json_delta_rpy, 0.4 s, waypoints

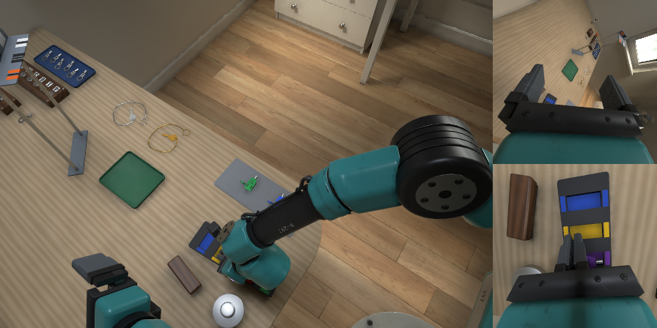R 691 103 31, 58 8 -81, 13 -99 0, 3. L 712 306 416, 90 4 -44, 34 -70 63, 94. Camera 487 226 878, 33 -38 -87, -81 -58 -5

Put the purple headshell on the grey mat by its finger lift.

{"right": {"position": {"x": 1.6, "y": -5.6, "z": 11.9}, "rotation": {"roll": 0.0, "pitch": -1.4, "yaw": -0.6}, "grip": 0.00}}
